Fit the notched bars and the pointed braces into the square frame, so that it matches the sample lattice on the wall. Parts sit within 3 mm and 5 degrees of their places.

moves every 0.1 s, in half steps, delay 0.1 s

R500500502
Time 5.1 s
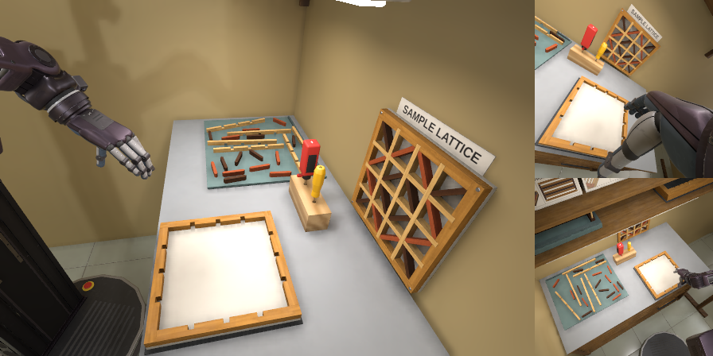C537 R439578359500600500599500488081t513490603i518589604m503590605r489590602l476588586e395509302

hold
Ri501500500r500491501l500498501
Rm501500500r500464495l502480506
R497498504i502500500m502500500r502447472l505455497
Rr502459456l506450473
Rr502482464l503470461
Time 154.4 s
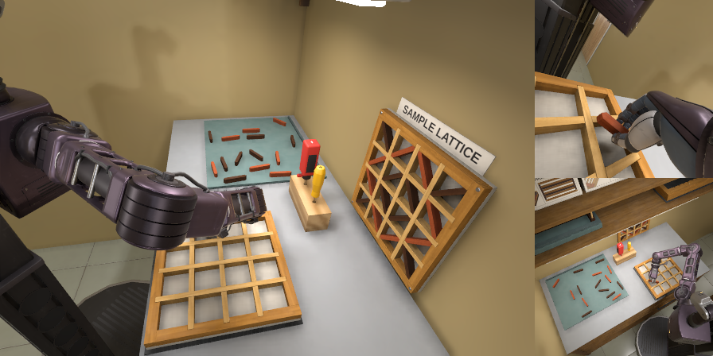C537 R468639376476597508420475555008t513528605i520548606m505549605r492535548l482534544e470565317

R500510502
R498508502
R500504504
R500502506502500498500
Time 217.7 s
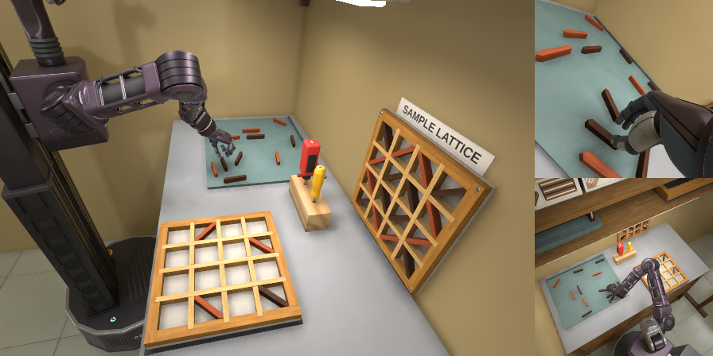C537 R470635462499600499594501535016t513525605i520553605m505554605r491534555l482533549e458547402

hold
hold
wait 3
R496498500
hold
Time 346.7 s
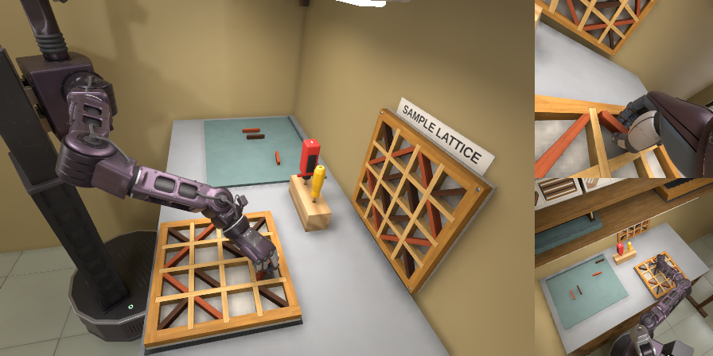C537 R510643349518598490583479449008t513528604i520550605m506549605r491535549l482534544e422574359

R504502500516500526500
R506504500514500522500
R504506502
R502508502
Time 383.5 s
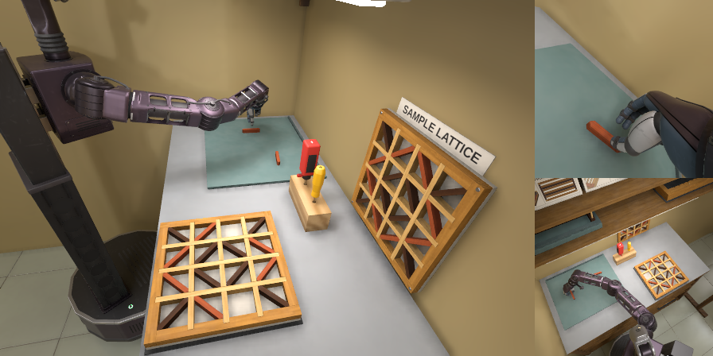C537 R493636532500600500481500598019t512524604i520555605m505555605r492533555l482533550e460594457

hold
R496512500
R496524500
R498534500
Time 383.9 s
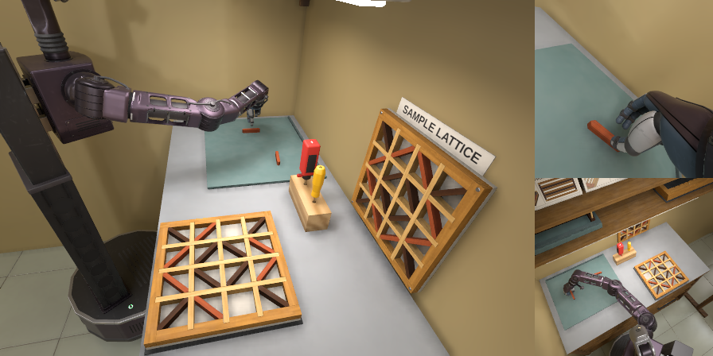C537 R492637532500600500481500598019t512524604i520555605m505555605r492533555l482533550e460595456

R498532502
R498530502
R496526500
R496518500
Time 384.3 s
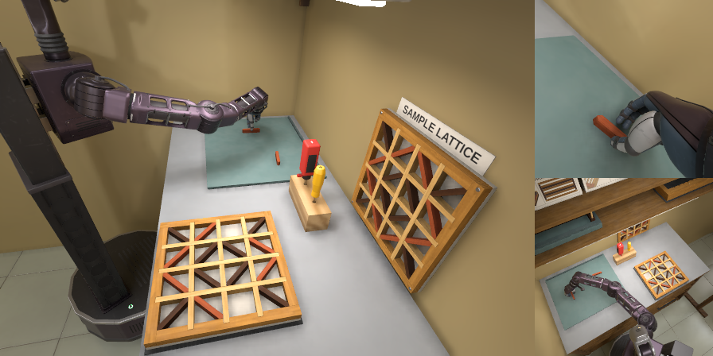C537 R492643532500600500481500598019t512524604i520555605m505555605r492533555l482533550e459597458

R498512500
hold
hold
hold
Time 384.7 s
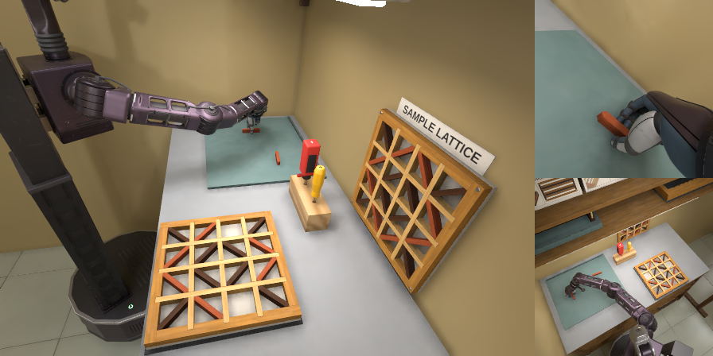C537 R492646532500600500481500598019t512524604i520555605m505555605r492533555l482533550e458599458

Rt500505500i500494500m500495500
hold
Rt500505500i500494500m500495500
Rt500505500i500494500m500495500
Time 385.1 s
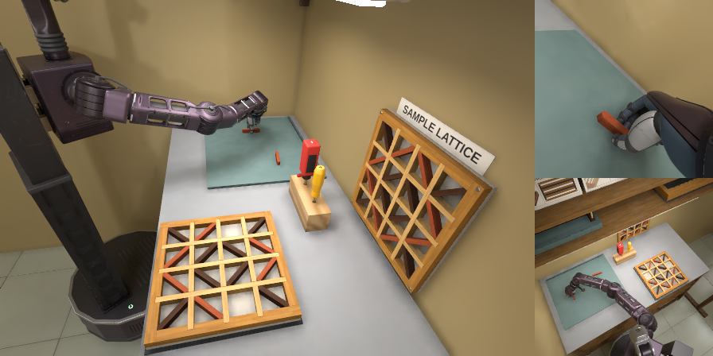C537 R492646532500600500481500598011t512527605i520550606m505551605r492533555l482533550e458599458

Rt501500500i500499500m500497500
Rt501505498i499497498m500498498
Rt501509497i499496498m500497498r500500498l501501498
Rm500498498
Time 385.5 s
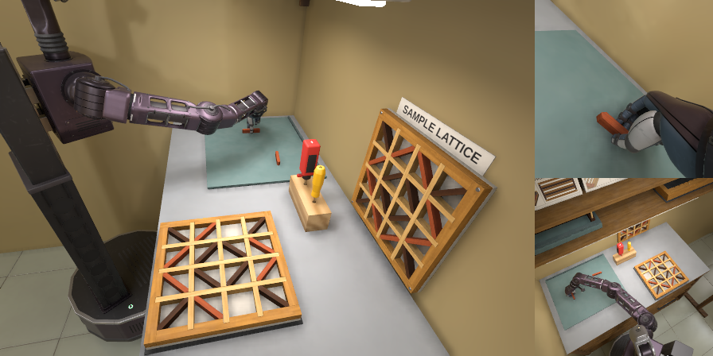C537 R492646532500600500481500598009t513527605i520549605m505549605r492533555l482533549e458599458

Ri499495499m500497499r500500497
Rl500500498
R496496500r500500498
R496486500
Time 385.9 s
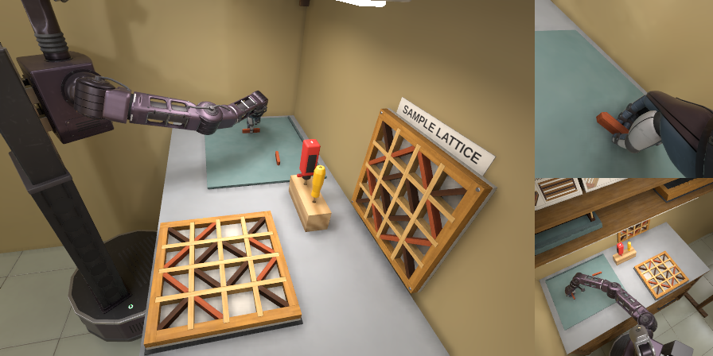C537 R492646532500600500481500598008t512528604i520549606m506549605r492533552l482534547e458599458

R498472498r500500498l500500498
R498452490502502500500
R496440478502504500500e522480454
R496440446506510498500
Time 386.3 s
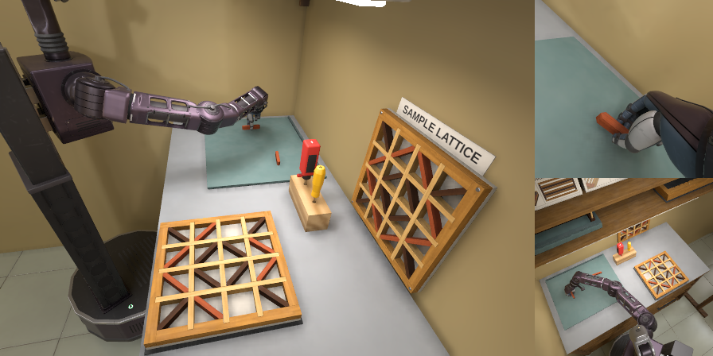C537 R492640531500600500482500598008t512528604i520549606m506549605r492533550l482534545e460597456

R494450414508516498500r500501499l500501499
R492466390512522496500
R492476384516524494500
R490486384518526492500
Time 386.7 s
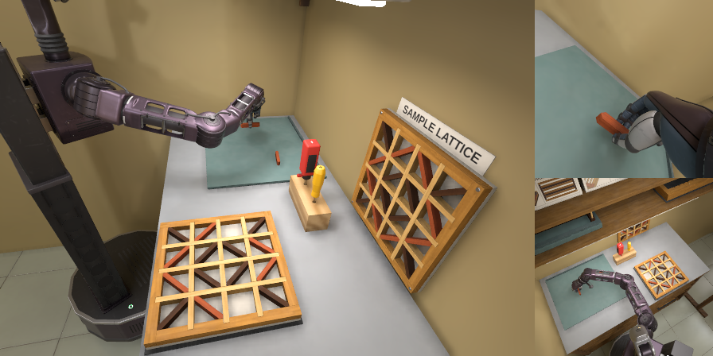C537 R492631515504600507493494600008t512528604i520549606m506549605r492534549l482534544e465596434

R490490384518526492500r500501499
R490496382516524492500
R490498384516524494500
R490500384516524494500
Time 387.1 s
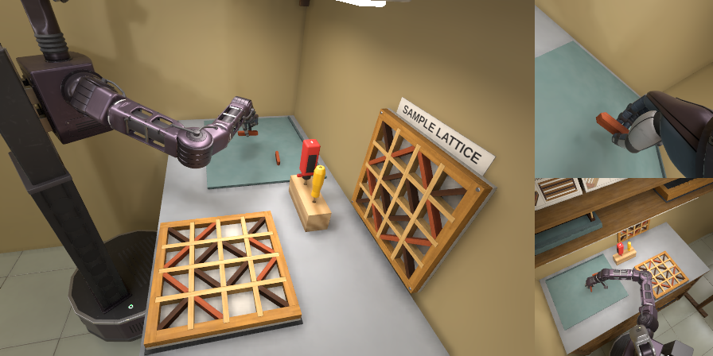C537 R491630492512598517510482598008t512528604i520548606m506549605r492535548l482535544e461594404

R490500384516522494500
R490498386516520496500
R490498390514518498500
R492500402510514500500e450416448
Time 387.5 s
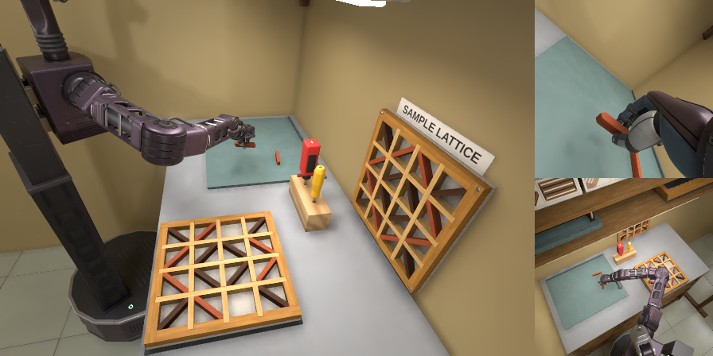C537 R489629469519595526523470593008t512528604i520548606m506549605r492535548l482535544e451577381

R496500414506512500500e450458454
R498500422506512500500
R496500420504512502500
R494502416504510504500
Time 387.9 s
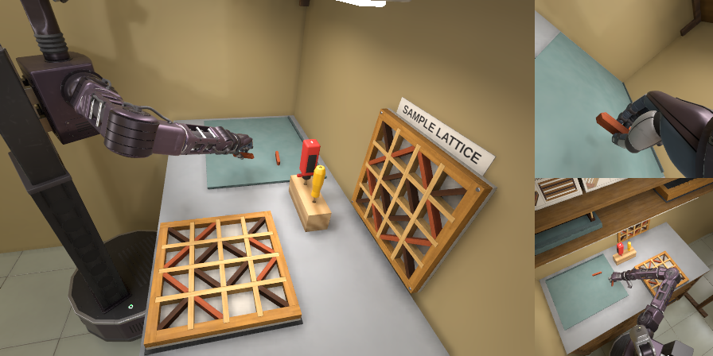C537 R489629451522593529532465588008t512528604i520548606m506549605r492535548l482535544e440566371

R492502406502510506500
R492500398502508508500
R494500392500508510500
R494500390500508512500
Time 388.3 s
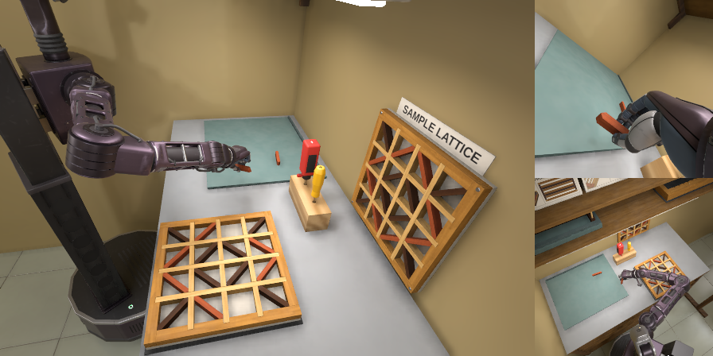C537 R487629432519594529539465585008t512528604i520548606m506549605r492535548l482535544e426571361

R496500388496508512500
R496500388496506512500
R496502388494506512500
R496504390494508512500
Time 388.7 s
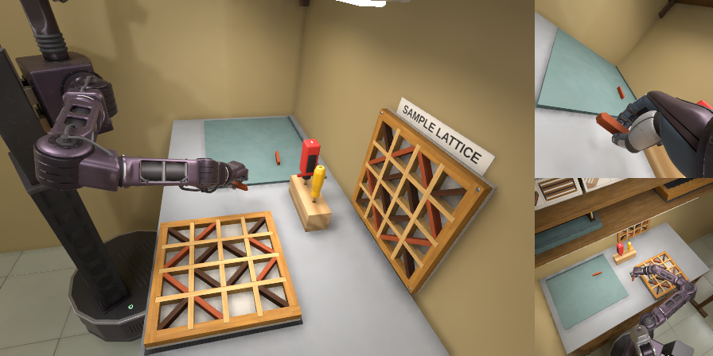C537 R486630409513595528545469584008t512528604i520548606m506549605r492535548l482535544e414574356

R496508392494508510500
R496512396496508508500
R496522412498508506500e488528498
R498528432498508504500
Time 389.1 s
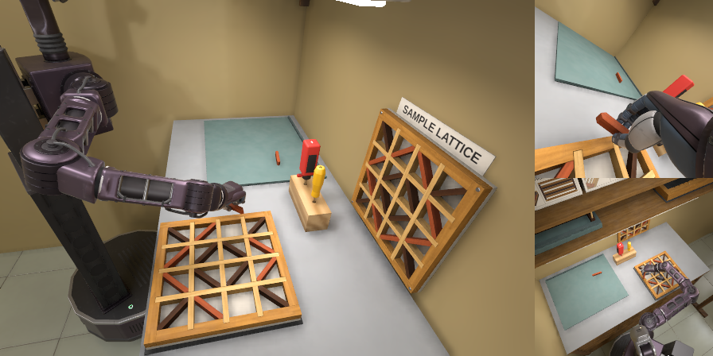C537 R485632387509597524552475582008t512528604i520548606m506549605r492535548l482535544e409576354

R498530458
R500526482498502500500
R500518498
R500508504
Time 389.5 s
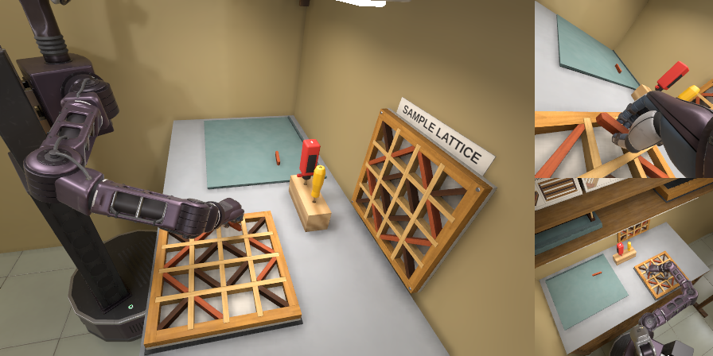C537 R485638380508597524554475580008t512528604i520548606m506549605r492535548l482535544e408581354

hold
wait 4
R502498506
hold
R502500506
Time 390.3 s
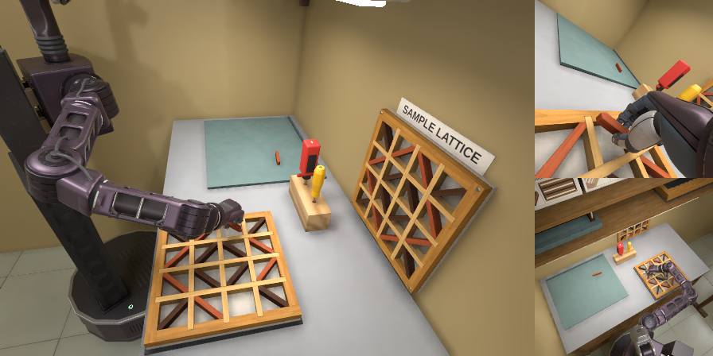C537 R485638380508597524554476580008t512528604i520548606m506549605r492535548l482535544e408581355

R500500504
hold
hold
R500502502502502500500
R500506502504504500500
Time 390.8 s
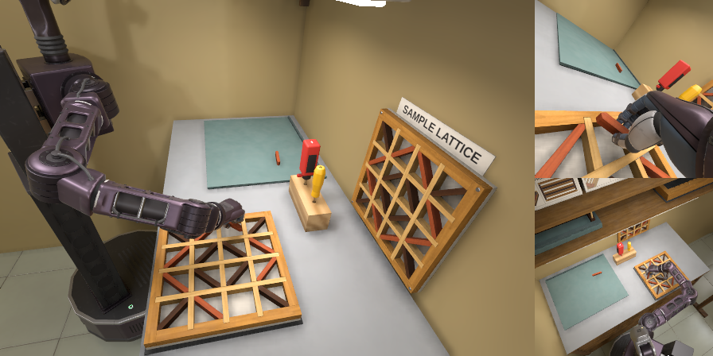C537 R485638380508597524554476580008t512528604i520548606m506549605r492535548l482535544e408581355

R500510502506506500500e496526502
R500512504506506502500e498528502
R500512504506506502500e500524502
R500510502e502516502
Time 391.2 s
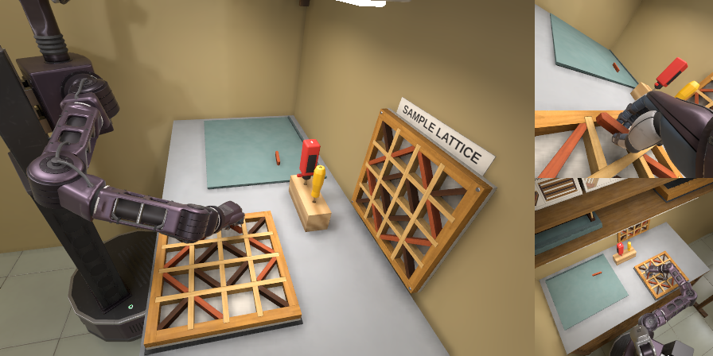C537 R485640380509596527557473577008t512528604i520548606m506549605r492535548l482535544e407585355

R502506502
R504502500498500498500
R504502500496500496500
R502504502494500490500
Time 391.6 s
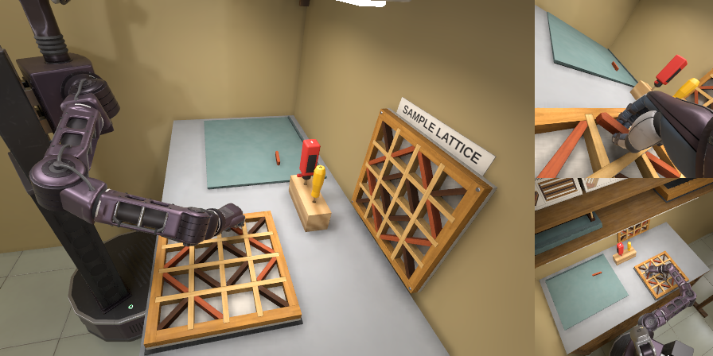C537 R486642380509596528558472576008t512528604i520548606m506549605r492535548l482535544e407587355

R498504504492500490500
R498504504492500496500
R498502504488500504500
R502502506482500510500
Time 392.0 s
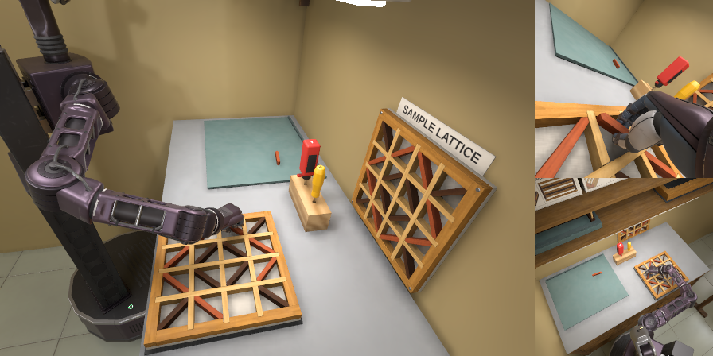C537 R486642380513596523557473578008t512528604i520548606m506549605r492535548l482535544e406587355

R502500508478500514500
R502502508476500516500
R502504508478500516500
R502508506
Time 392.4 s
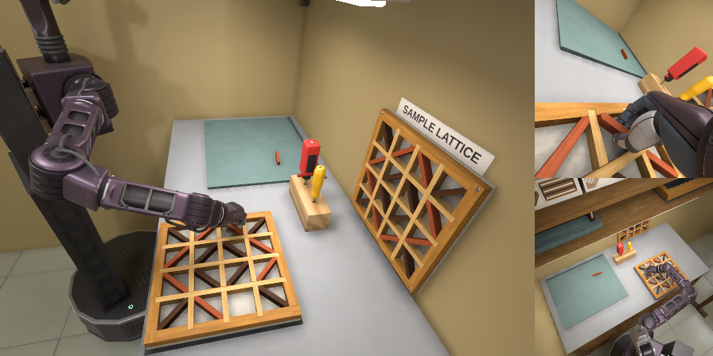C537 R486643380504600508559491580008t512528604i520548606m506550605r492535548l482535544e410580355

R500510504494500504500
R500510502t503508498m499496498r500501500
R500510504
R500508504
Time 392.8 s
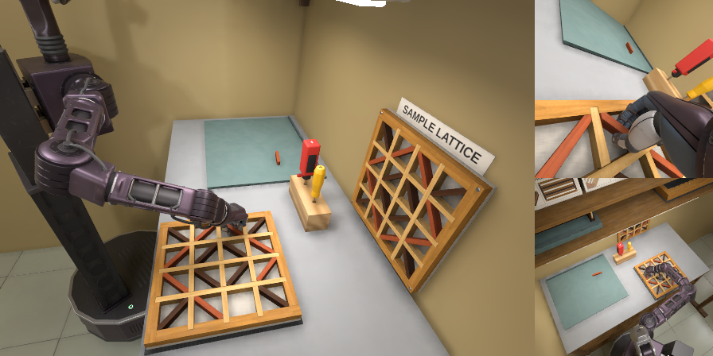C537 R486645381501600504559496581008t513528604i520548606m505549605r492535548l482535544e413577356

hold
hold
hold
Rt501504499i500498499m500498499
Rt500499500i500499500m500499500
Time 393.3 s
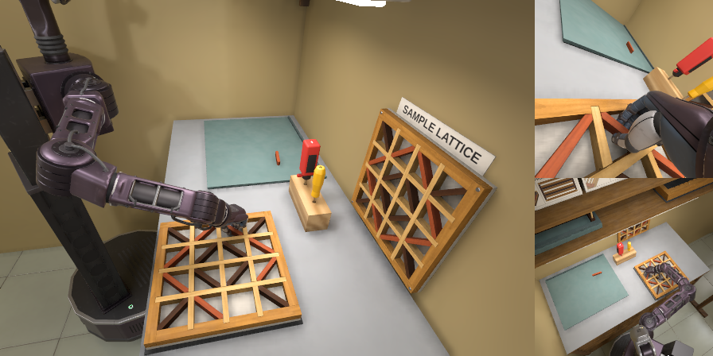C537 R486646381501600504559496581008t513528605i520548606m505549605r492536548l482535544e413577356

Rt500498500i500502500m500502500
Rt500496500i500504500m500504500
Rt500495500i500508500m500506500r500500501l500500501
Ri500506500m500504500r500499504
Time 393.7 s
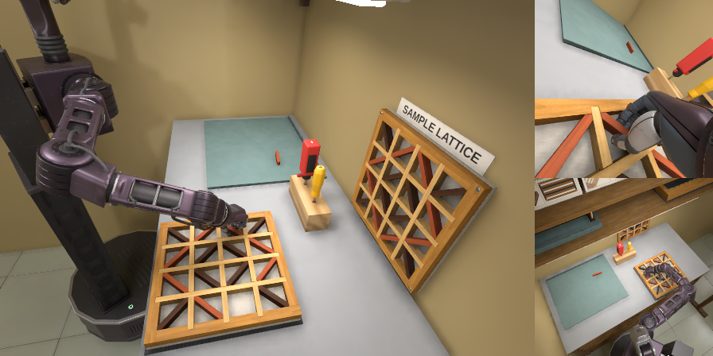C537 R486646381501600504559496581012t513526605i520550606m505551605r492536548l482535544e413577356

Rt500496500i500503500m500504501r500500503l501499504
Rr500498505l501499504
Ri500499500m501504501r500498503l500500503
Rr500499503l500500501
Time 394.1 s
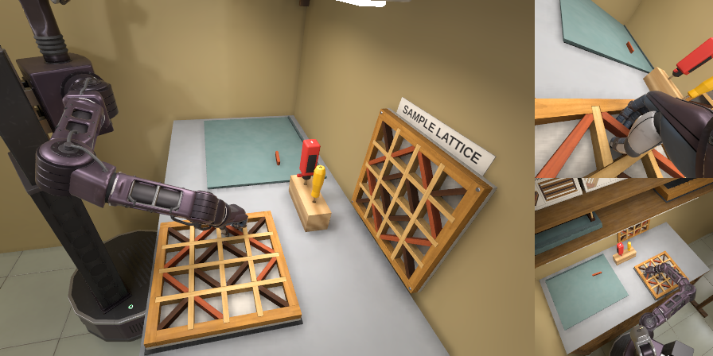C537 R486646381501600504559496581020t512522604i520556606m505553605r492535551l482534546e413577356

Rt500501500i500499499l500499502
Rm500504500
R500492504
R500480504t500501500
R504464508t500502500m500503501
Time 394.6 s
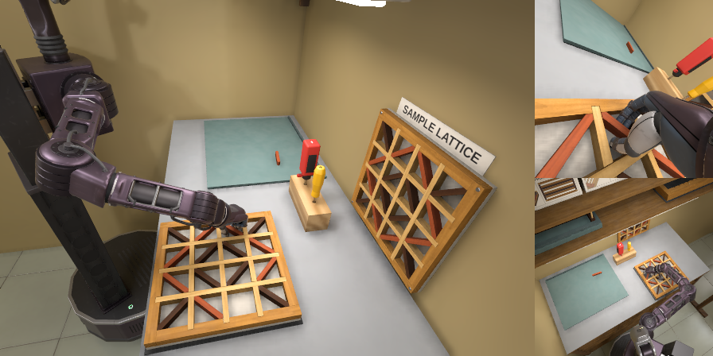C537 R486646381501600504559496581020t513522604i520555605m506555605r492534555l482533550e413577356

R506448520500504500500m500500501
R514446544500510500500m500498500
R526452574498520500500
R536466600498526500500
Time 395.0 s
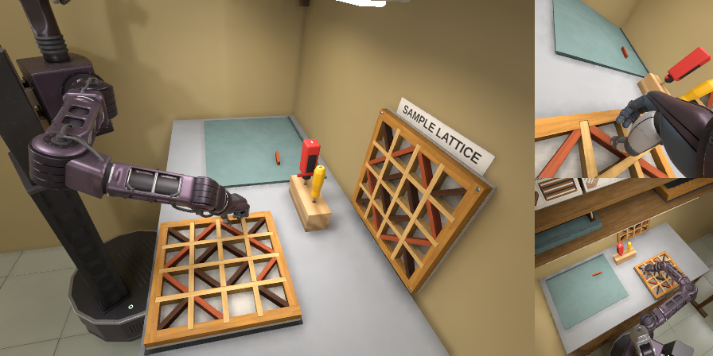C537 R487637384501600504561496579020t513523604i520555605m506557606r492534555l482533550e412572356

R540478610498528500500m500499500
R540488614500528500500e574438544
R540492614500528500500e584444556
R538498616500528502500e584468558
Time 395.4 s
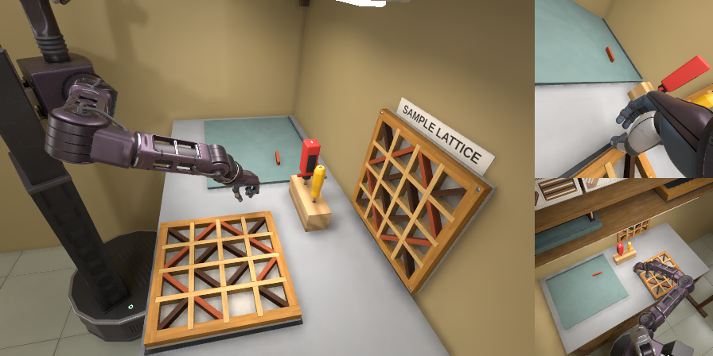C537 R495632404502600502574497567019t513524604i520555605m506555605r492534555l482533550e423561361

R536498616500530500500e572506546
R538500616500530500500
R540498612500530498500
R542498610500532498500
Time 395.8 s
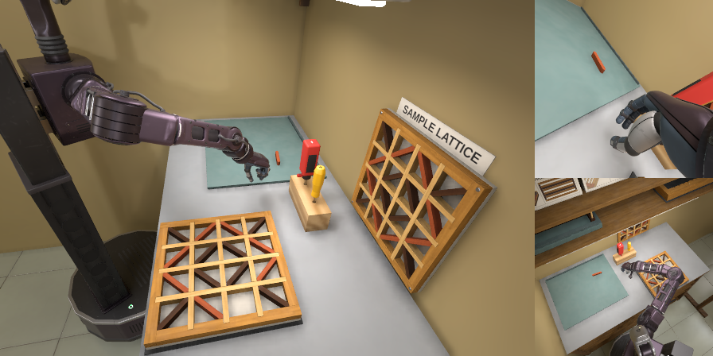C537 R502632426501600501586499552019t513524604i520555605m506555605r492534555l482533550e438560371

R542498612500532498500
R540500612500530500500
R540502612498530500500
R538504610498528500500
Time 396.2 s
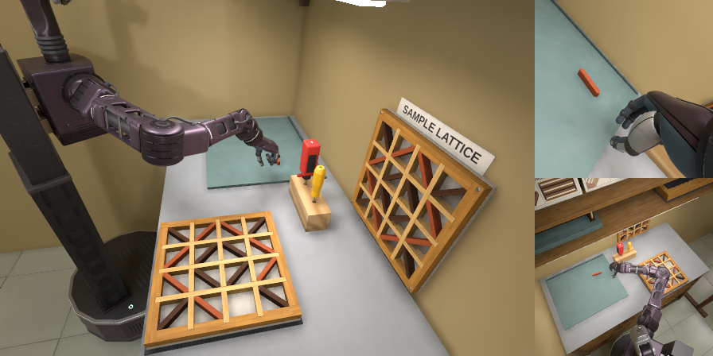C537 R511632448501600501594499533019t513524604i520555605m506555605r492534555l482533550e452579383

R536506606498528500500
R532510596498524500500e538542612
R526512580498520500500e530514596
R520512558498514500500e520498570
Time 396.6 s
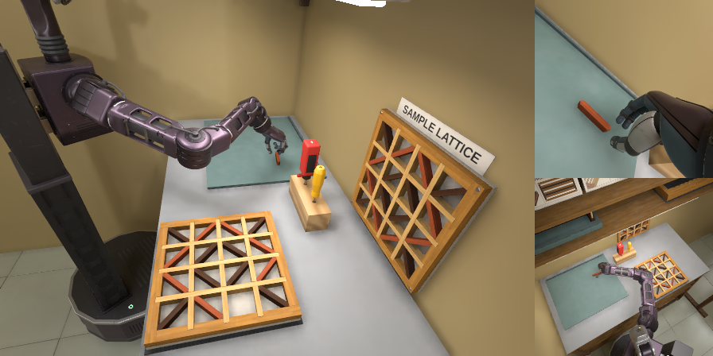C537 R518633469500600501599500515019t513524604i520555605m506555605r492534555l482533550e462594405

R512512534500510500500e510498542
R504510516e504498518
R500504504500502498500
R498500500
